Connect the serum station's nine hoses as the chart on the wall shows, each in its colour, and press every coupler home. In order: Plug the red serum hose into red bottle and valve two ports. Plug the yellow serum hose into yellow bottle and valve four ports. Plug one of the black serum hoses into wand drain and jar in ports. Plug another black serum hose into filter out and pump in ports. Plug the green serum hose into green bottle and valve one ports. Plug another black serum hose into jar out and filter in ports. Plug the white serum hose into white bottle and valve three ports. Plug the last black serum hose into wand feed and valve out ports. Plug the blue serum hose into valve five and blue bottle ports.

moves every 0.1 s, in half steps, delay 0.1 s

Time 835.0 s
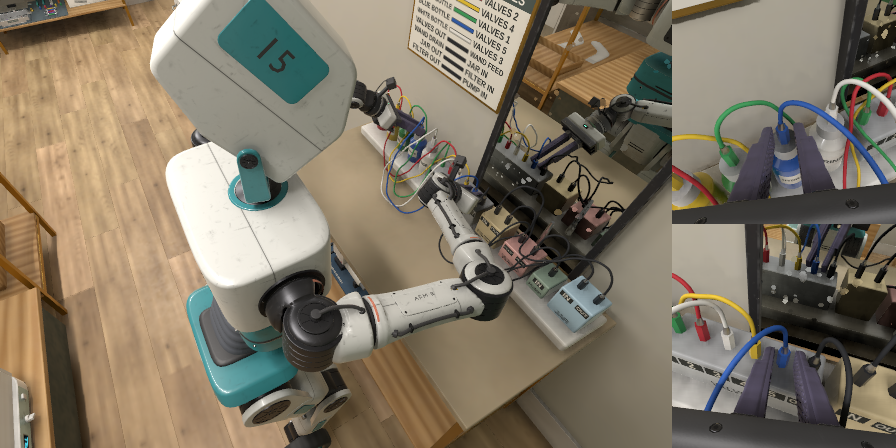C551 R597705449562557554566500425024e563651339 L564695508581557516520500402023e436644497

R493496492 L494498500
R477492479e507492484 L480494497
R457488463e510488472 L463490493
R440486447500502500500e511494463 L446490489
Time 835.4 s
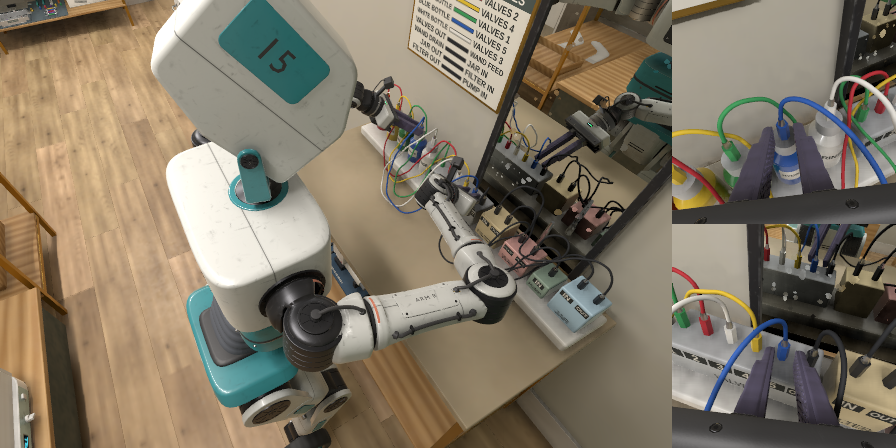C551 R594704446562557554566500425024e564651337 L562694508581557516520500402023e434644497

R431480437500504500500e510494461 L436488487
R432472433500506500500e508490467 L434488486
R444462430498506501500e508480467 L436486487501498502500
R459450430498506501500e509468464 L438484486
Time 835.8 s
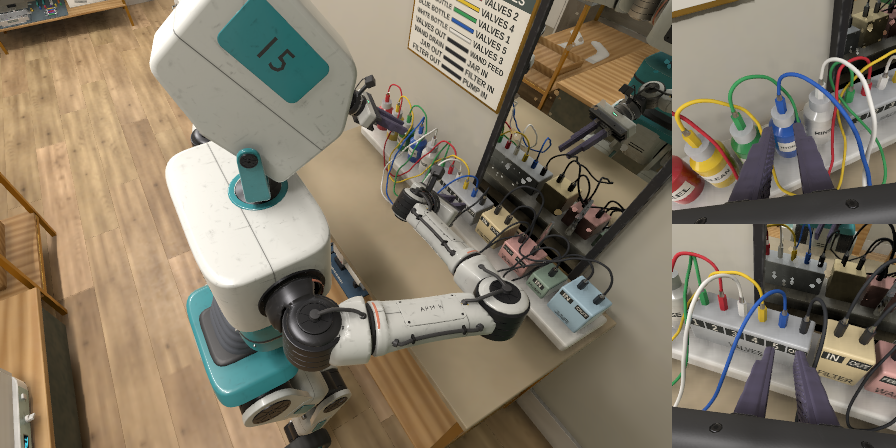C551 R579699432563557553564501423024e566649329 L548692505580557516520500402023e421643496

R477436434498506501500 L440478485
R497424439498506501500 L442470485
R512422439498506501500 L452462483498498501500
R521428435500506500500e500458435 L467452483
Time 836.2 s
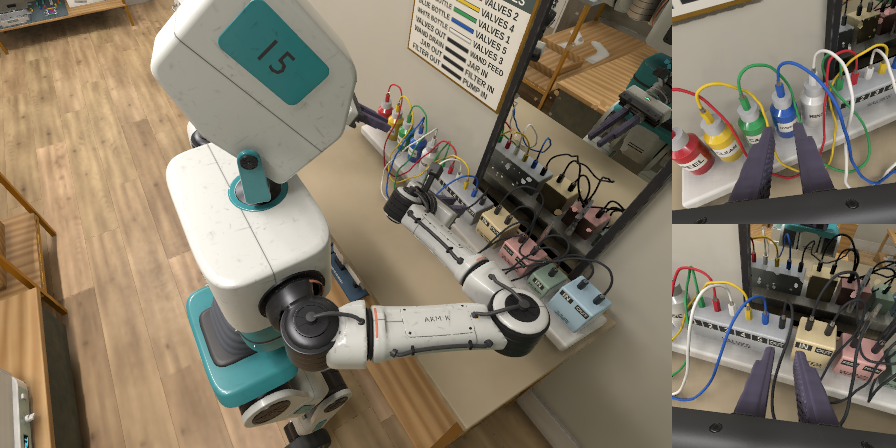C551 R576684417565557550561500421024e568641319 L535686502580557517521500402023e407642493

R529436428500506500500e494460427 L482444482500498500500
R533444422498506501500 L492438480500498500500
R532458424498506501500 L495444478
R529472432500506500500 L498456475
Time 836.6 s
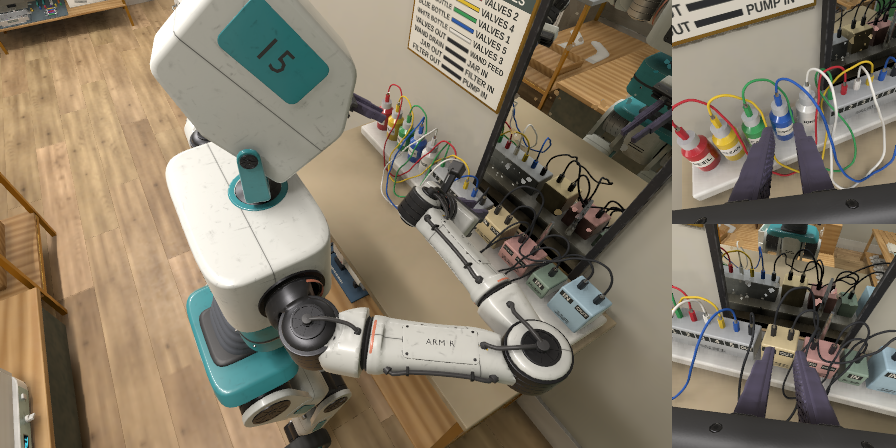C551 R581672404567558548558500419024e567633303 L531675498580557519523500403023e402640491

R521484446 L498470475
R515492462 L499480481500498500500
R510496477498502501500 L499490487
R505498491
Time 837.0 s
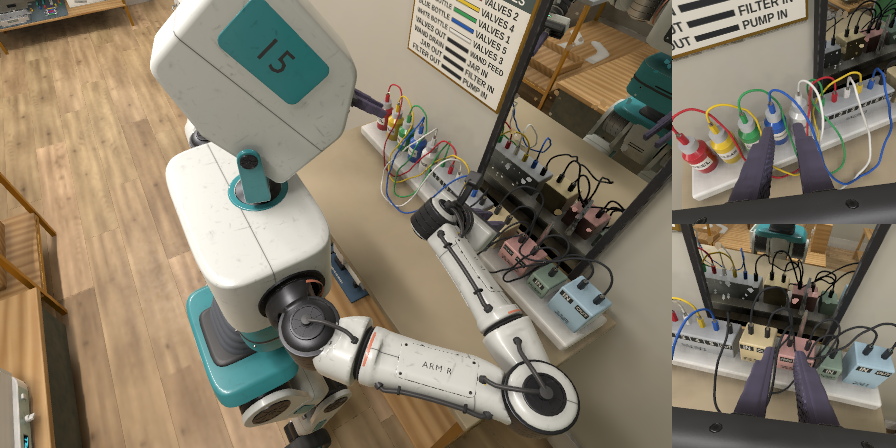C551 R586667391568558546556500417024e563633289 L530667492579558519524500403023e403639491

hold
hold
hold
hold
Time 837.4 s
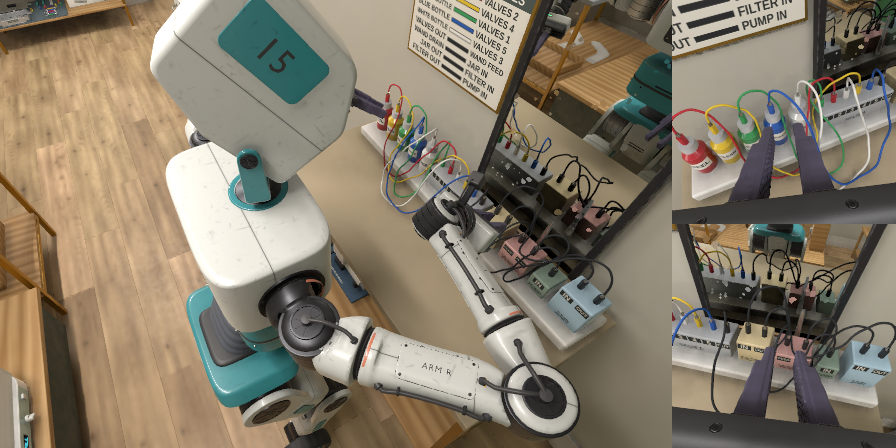C551 R587667390568558545556500417024e563633288 L530667492579558519524500403023e403639492

hold
hold
hold
hold
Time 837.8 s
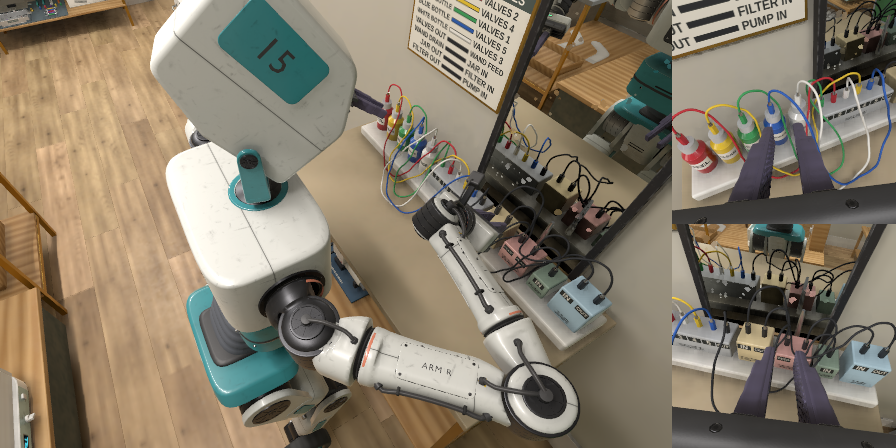C551 R587667390568558545555500417024e563633288 L530667492579558519524500403023e403639492

hold
hold
hold
hold
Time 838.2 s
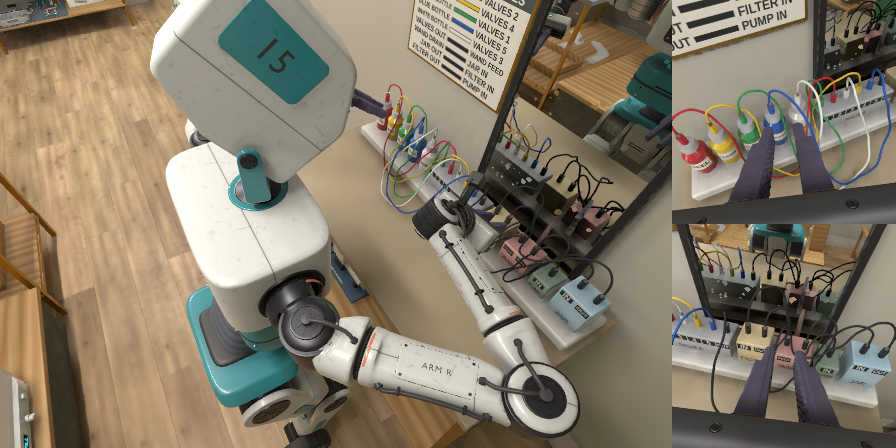C551 R587667390568558545555500417024e563633288 L530667492579558519524500403023e403639492

done
